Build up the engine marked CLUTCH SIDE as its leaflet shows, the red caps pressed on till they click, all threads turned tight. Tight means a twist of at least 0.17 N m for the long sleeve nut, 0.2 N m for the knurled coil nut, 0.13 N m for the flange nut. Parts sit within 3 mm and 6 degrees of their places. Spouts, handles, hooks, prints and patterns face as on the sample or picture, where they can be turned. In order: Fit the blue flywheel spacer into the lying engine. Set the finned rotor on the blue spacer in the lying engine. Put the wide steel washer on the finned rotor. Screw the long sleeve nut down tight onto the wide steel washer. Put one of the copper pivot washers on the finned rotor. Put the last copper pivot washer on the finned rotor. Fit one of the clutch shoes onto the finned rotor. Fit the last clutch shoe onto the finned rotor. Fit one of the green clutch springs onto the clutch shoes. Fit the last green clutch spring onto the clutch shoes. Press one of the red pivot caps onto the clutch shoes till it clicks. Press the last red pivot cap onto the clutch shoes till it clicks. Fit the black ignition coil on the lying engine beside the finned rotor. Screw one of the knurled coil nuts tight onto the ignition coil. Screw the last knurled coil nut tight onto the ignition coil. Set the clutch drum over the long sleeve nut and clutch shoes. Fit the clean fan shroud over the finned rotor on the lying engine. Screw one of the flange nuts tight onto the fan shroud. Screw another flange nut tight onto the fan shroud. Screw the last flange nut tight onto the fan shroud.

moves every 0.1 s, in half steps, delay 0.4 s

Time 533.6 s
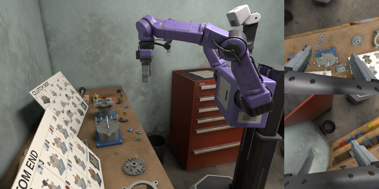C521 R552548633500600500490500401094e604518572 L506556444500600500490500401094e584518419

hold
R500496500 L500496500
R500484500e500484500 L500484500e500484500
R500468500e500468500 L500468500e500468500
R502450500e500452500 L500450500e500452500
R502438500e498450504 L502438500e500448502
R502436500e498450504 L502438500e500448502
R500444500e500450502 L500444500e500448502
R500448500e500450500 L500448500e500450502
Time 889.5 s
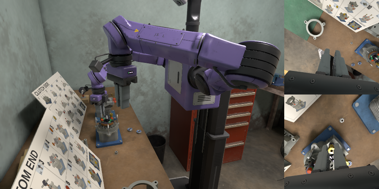C521 R443613462500600500544500590016e471537539 L487561378500600500435500576013e564523349

R500500498500630500500
R500500498500630500500e512464480
R500500498500630500500
R500500498500630500500e516462475
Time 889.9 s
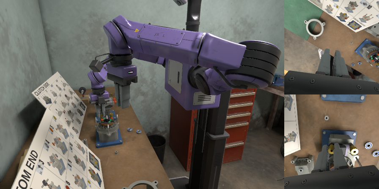C521 R443613462500600500595500531016e473531536 L487561378500600500435500576013e564523349

R500500498500630500500
R498500498500630500500e518464471
R498500498500628500500
R498500498500628500500e521468468
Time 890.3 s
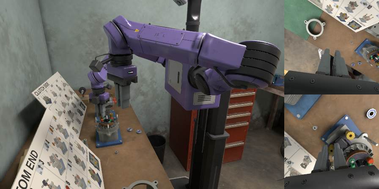C521 R443613462500600500589500454016e475524532 L487561378500600500435500576013e564523349

R498500498500630500500
R498500500500630500500e524468464
R498500500500630500500
R498500500500630500500
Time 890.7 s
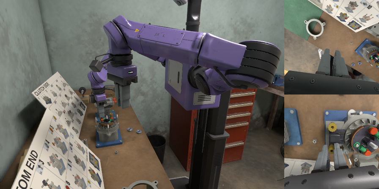C521 R443613462500600500530500405016e479517526 L487561378500600500435500576013e564523349

R500500500500632500500e529474457
R500500500502632500500
R500500500502632500500
R500500500502624500500e529484457
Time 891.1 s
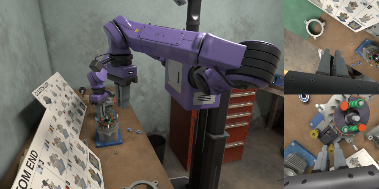C521 R443613462500600500454500411017e483512520 L487561378500600500435500576013e564523348

R500500500500594502500
R500500500500558502500
R500500502500528500500
hold
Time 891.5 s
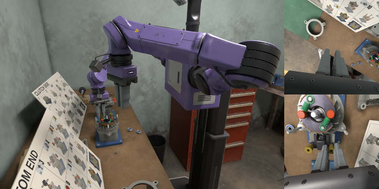C521 R443613462500600500404500471017e489508512 L487561377500600500435500576013e564523349

hold
hold
R500500500500500500510
R500500500500500500509
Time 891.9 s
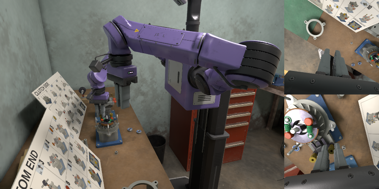C521 R443613462500600500400500506017e490507509 L487561378500600500435500576013e564523348

hold
hold
hold
hold
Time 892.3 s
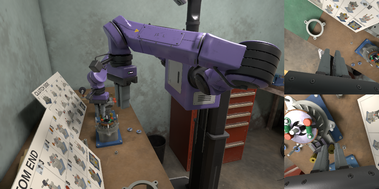C521 R443613462500600500400500507025e490507509 L487561377500600500435500576013e564523348

R500476502
R498452508500498500500
R491436533500488500500
R486442565500478500500
R477462599500468500500e495472585
R471484619500464500509e488482598
R467500630500460498500
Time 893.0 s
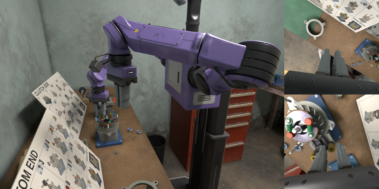C521 R443608463500600500400500506025e492504512 L487561377500600500435500576013e564523348

R467504630500458498500
R469504630500458500500
R469502628500458500500e496508599
R471504631502460500500e498516600
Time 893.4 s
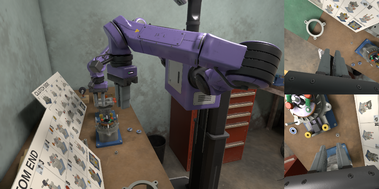C521 R439602480500600500401500487035e491500528 L487561377500600500435500576013e564523348

R469504630502460500500
R469510630502458500500
R467516628500458500500
R470530624500458500500e499544584
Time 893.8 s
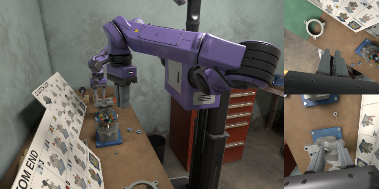C521 R433602502500600499408500462034e490501546 L487561377500600500435500576013e564523348

R471544621502458500500e496552577
R472558613502460500500e492558568
R474564605502462500500e490560555
R479568579500472500500
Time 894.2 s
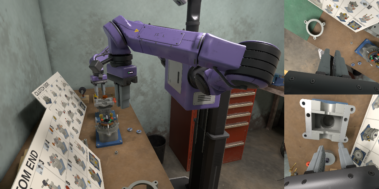C521 R427604525500600499420500440034e490506561 L487561378500600500435500576013e564523348

R487562550500482500500
R495542523
hold
hold
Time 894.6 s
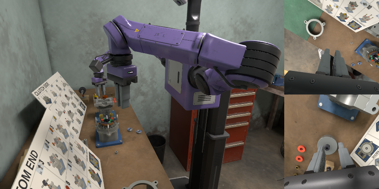C521 R423614545500600500437500422034e489517572 L487561378500600500435500576013e564523348

hold
hold
R500512500500498500500
R500524500
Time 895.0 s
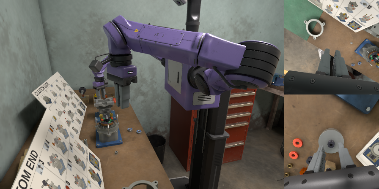C521 R421622550500600500442500419034e487520573 L487561378500600500435500576013e564523349

R500536500
R500538500
R502532500
R502524500
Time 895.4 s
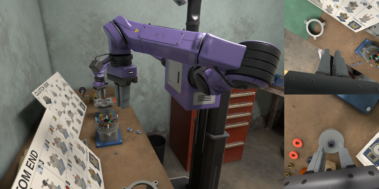C521 R422622550500600500442500419034e487521573 L487561378500600500435500576013e564523349

R500514500
hold
hold
hold
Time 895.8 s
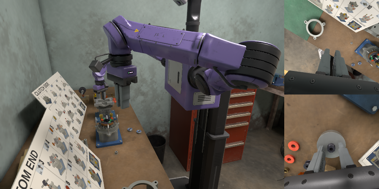C521 R422629550500600500442500418034e485523572 L487561378500600500435500576013e564523349

R500500502500500502466
hold
hold
R502500500
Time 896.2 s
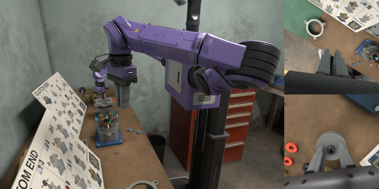C521 R422630550500600500442500418034e485524571 L487561378500600500435500576013e564523349

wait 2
R500476500
R500448498e516478510
R501410496500498500500e530460514
R504388489500494500500e536452514
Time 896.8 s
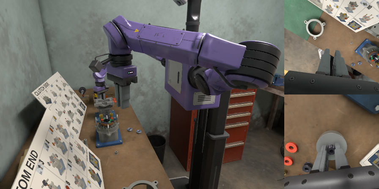C521 R422630550500600500442500418020e485524572 L487561378500600500435500576013e564523349

R511380466500478500500e536448505
R521388437500462498500e529452496
R529406410502444498500e521460488
R534422395502434498500
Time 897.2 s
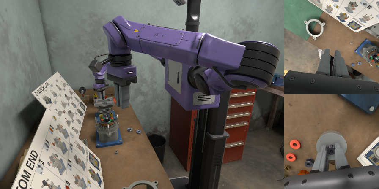C521 R422620550499600500443499418020e489518574 L486561378500600500435500576013e564523349

R537444381500428500500
R540460376500428500500
R543476370500428500500e482490459
R543486370500428498500
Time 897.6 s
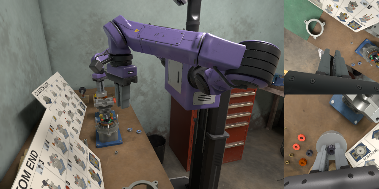C521 R425602539500600500464500407020e494510572 L487561378500600500435500576013e564523349

R544490368498428498500
R542490368498430500500
R542490368498430500500e472504437
R542488368498430500500e471508435
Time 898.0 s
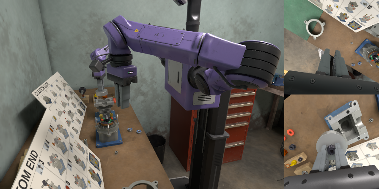C521 R431595520499600501502501400020e492507567 L487561378500600500435500576013e564523349

R543490370498430500500e472512431
R542490370498430500500e475512423
R542490370500428500500e476516417
R542490368500428500500e480520412
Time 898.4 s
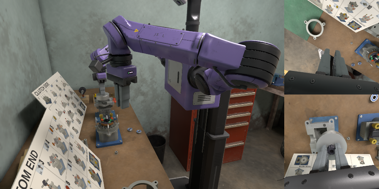C521 R440593494500600501549501413020e486507554 L487561378500600500435500576013e564523349

R543492370500430500500e482524410
R542496376498434500500
R534498395498444500500
R525500419498456500500
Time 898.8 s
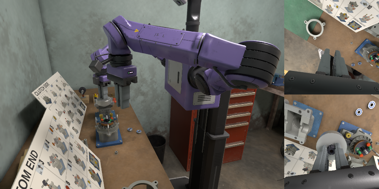C521 R447591470500600501581500442020e482510539 L487561378500600500435500576013e564523349

R516500452498474502500
hold
hold
R500498502500500500500
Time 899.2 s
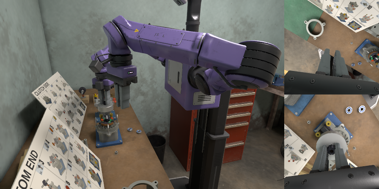C521 R454591449500600501597500477020e480514525 L487561377500600500435500576013e564523349

hold
hold
R498512500
R498526502
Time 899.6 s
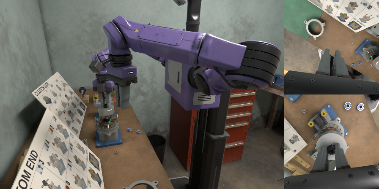C521 R456591445500600500599500485020e481515523 L487561378500600500435500576013e564523348

R498542502
R500548502e488526498
R500544500
R500534500
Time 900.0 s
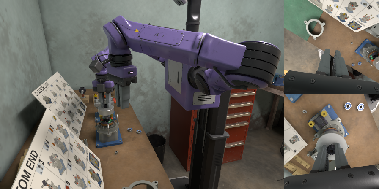C521 R455591445500600500599500485020e480515522 L487561377500600500435500576013e564523348

R500526500
R502526502
R502524500
R500524500
